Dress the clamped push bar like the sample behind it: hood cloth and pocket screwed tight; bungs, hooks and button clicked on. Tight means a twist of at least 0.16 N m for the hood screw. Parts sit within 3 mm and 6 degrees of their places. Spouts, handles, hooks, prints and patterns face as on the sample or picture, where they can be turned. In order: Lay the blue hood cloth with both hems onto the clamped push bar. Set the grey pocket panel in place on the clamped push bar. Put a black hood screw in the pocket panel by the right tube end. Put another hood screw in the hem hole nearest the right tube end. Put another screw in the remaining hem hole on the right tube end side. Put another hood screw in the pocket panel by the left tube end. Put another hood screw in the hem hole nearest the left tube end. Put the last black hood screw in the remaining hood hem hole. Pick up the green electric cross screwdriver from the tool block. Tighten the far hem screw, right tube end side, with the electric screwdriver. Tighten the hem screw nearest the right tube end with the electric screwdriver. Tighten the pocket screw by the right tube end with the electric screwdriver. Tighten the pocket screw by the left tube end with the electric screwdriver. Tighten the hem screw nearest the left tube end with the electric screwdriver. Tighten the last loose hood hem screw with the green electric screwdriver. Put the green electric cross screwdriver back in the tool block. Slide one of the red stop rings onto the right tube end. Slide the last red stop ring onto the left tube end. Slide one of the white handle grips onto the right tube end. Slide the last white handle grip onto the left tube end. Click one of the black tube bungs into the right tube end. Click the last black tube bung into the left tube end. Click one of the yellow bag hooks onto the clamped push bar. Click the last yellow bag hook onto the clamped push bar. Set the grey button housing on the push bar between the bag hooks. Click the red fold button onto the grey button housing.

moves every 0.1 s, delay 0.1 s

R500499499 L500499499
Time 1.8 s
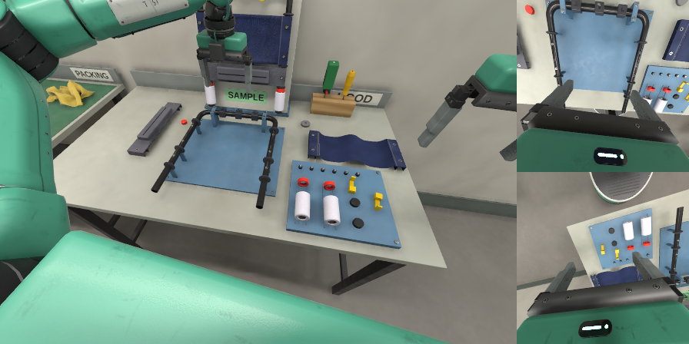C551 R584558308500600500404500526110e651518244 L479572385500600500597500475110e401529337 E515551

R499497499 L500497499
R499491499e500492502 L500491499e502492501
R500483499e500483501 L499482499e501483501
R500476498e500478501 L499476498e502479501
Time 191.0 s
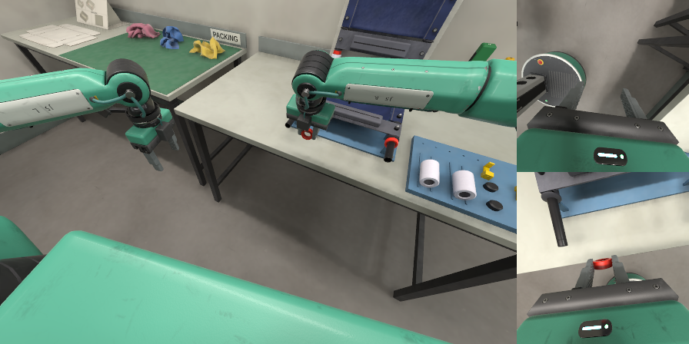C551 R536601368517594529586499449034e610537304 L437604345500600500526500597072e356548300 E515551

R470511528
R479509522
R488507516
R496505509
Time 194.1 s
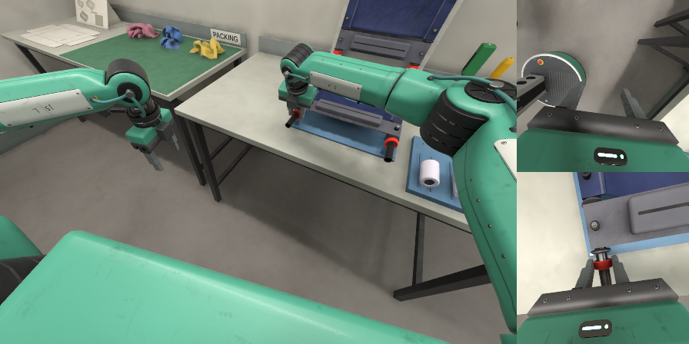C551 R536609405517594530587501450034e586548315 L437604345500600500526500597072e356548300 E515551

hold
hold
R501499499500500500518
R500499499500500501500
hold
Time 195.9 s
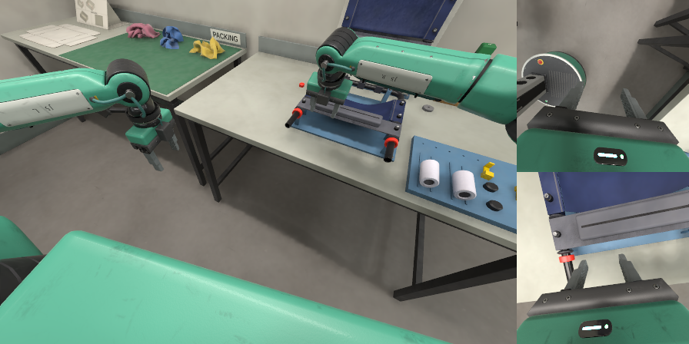C551 R556597389516594531587502450060e610540305 L437604345500600500526500597072e356548300 E515551

R545500469
R545499470
R545499470
R545499470
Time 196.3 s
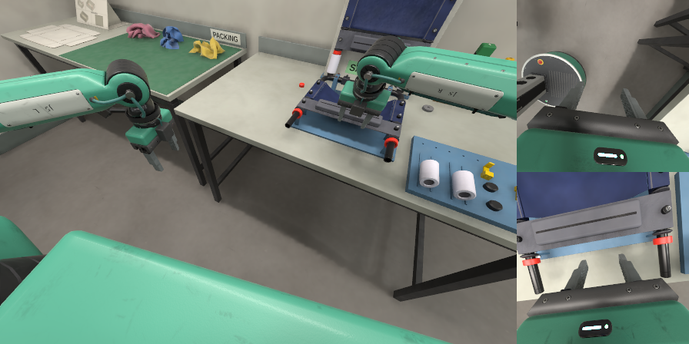C551 R578597374516594531587502450060e633540288 L437604345500600500526500597072e356548300 E515551

R545499469e531501465
R544499470e529500463
R544499470499500499500e527502462
R544499470e525505461
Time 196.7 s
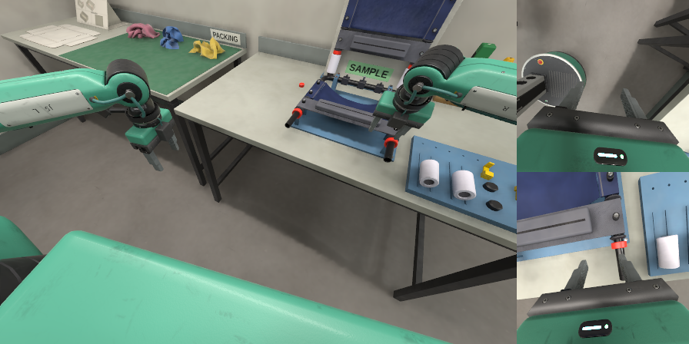C551 R598597361516594530587501450060e647540270 L437604345500600500526500597072e356548300 E515551

R544500469e524506458
R544500470e521508459
R543501471e518507459
R538508474
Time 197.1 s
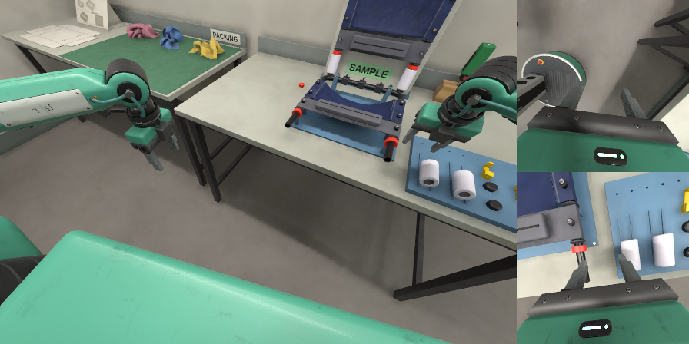C551 R616597350516594530587501450060e655542256 L437604345500600500526500597072e356548300 E515551

R530516479
R520519486
R510516492
R504511497
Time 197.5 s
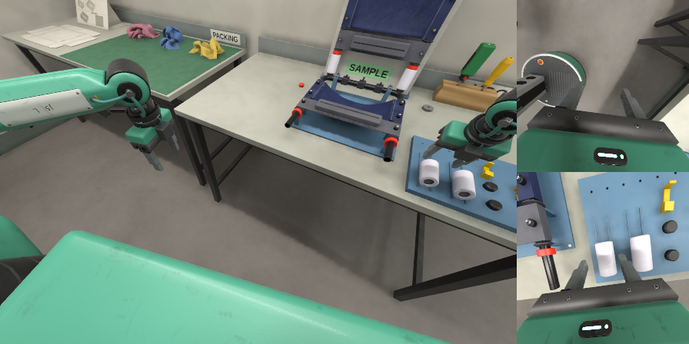C551 R627604343516594530587501450060e660547242 L437604346500600500526500597072e356548301 E515551

R502507498
R500505499
R500502499
R500500499
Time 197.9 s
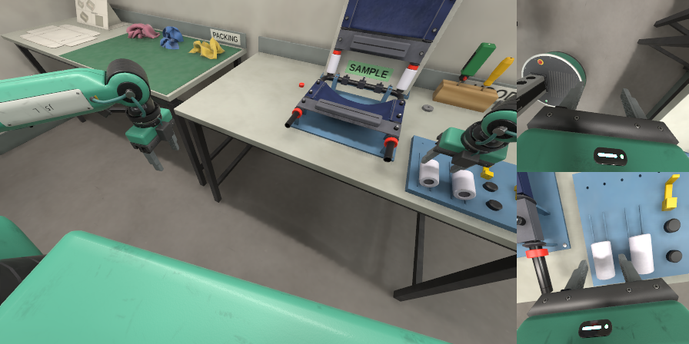C551 R628607342516594530587500450060e660548241 L437604345500600500526500597072e356548301 E515551

hold
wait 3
R499499500
hold
R499499499
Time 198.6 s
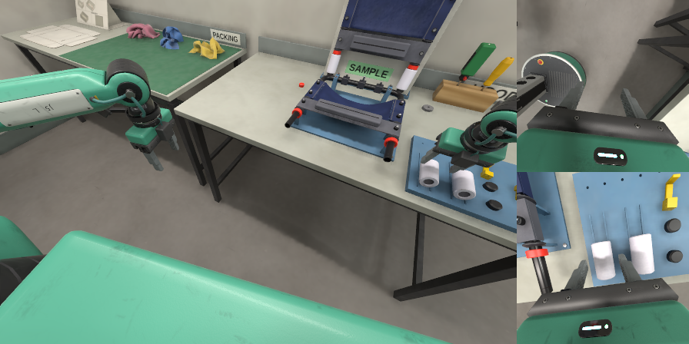C551 R628607342516594530587500450060e660548241 L437604345500600500526500597072e356548300 E515551

hold
hold
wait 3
R500506500
R500513500
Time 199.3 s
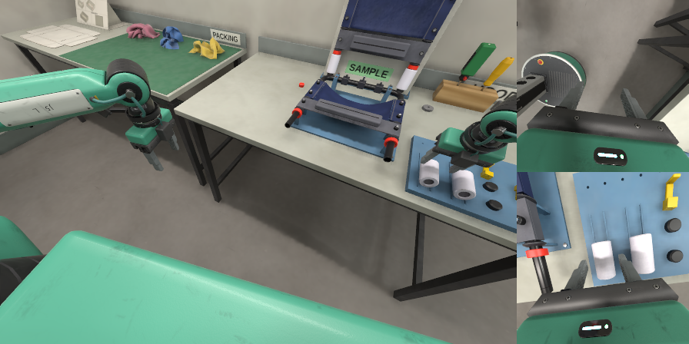C551 R628608342516594530587501450060e660549242 L437604345500600500526500597072e356548301 E515551

R501517500500500499500
R500518500
R500516500
R500512499
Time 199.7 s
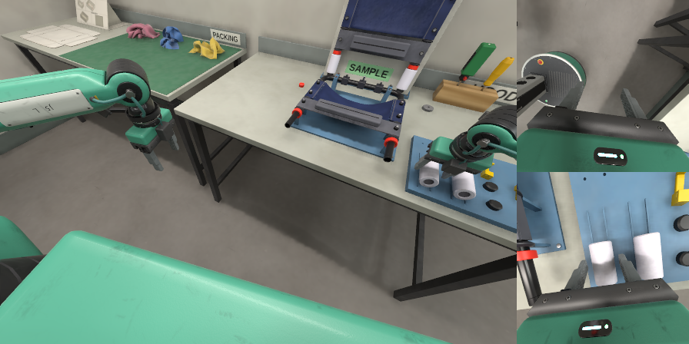C551 R628615343517594530587500450060e660551243 L437604345500600500526500597072e356548300 E515551

hold
R499500499
R499499499500500500474
hold
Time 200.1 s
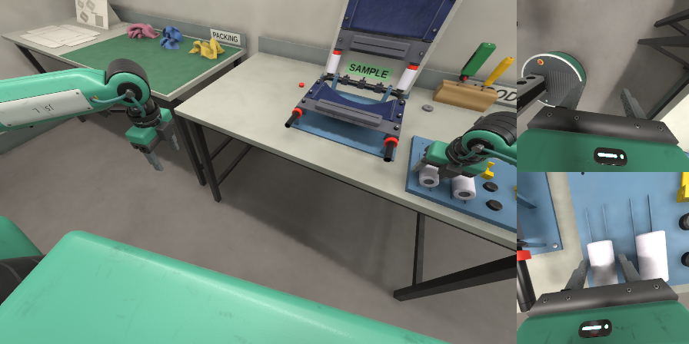C551 R628618342517594530587500450056e660552243 L437604345500600500526500597072e356548300 E515551

hold
hold
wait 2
R498490499500500500490e500494500
R494481497e499491501
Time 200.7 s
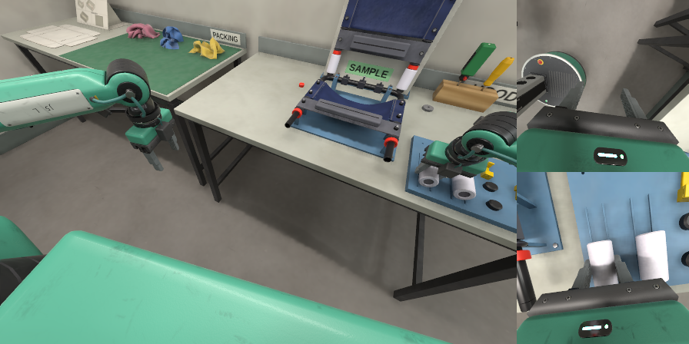C551 R628618342517594529587500450042e660551243 L437604345500600500526500597072e356548300 E515551

R482480489e500493499
R470485480e501495497
R463491474e501496498
R461496470e500498500
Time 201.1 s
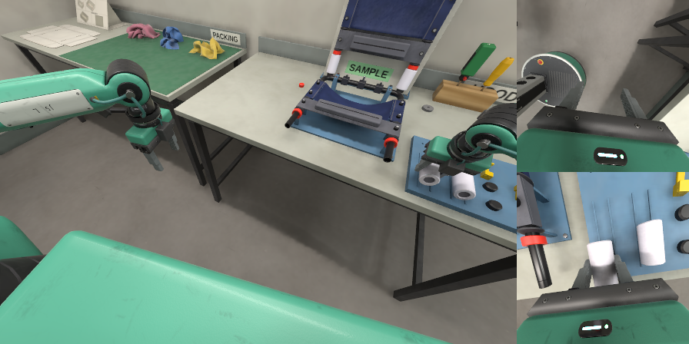C551 R620611338517594530587500450041e660549242 L437604345500600500526500597072e356548300 E515551

R461498469500500500500e500498501
R461498472e497497509
R459497485e493494523
R460497500
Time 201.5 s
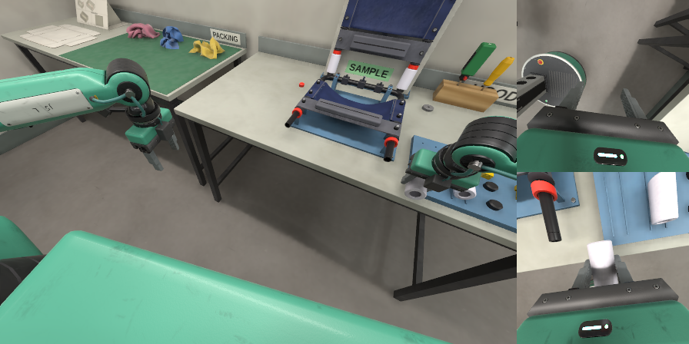C551 R601609324517594530587500450041e659547247 L437604346500600500526500597072e356548301 E515551

R470497516
R480497526
R489499523
R496501515
